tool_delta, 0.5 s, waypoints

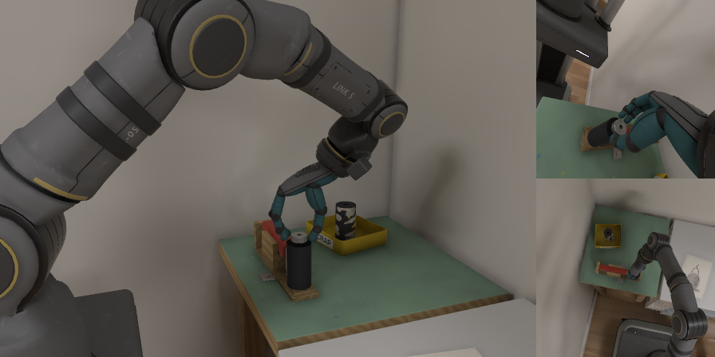R 40 289 697, 0 100 0, -95 0 32, 29, tips 13 18 104, 20 60 105, 5 60 105. Base. Camera 388, -1 28 96, 100 2 0

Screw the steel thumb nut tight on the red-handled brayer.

R499500500501500497494t500502500i500497500m500496500 B500500500
